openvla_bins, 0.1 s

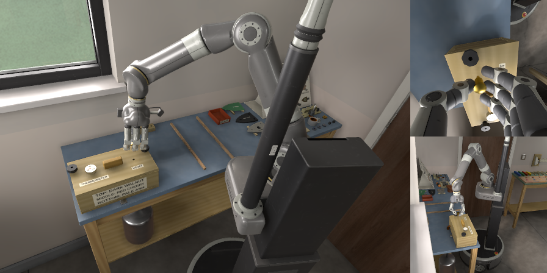R -279 27 1014, -20 84 51, 32 55 -77, 14, tips 0 -18 175, 30 13 177, 0 19 178, -30 14 177. Base. Camera 866, 11 -77 -63

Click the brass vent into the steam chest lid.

128 135 126 128 124 125 0 128 128 128 128 128 128 128 128 128 128 128 128 128 128 128
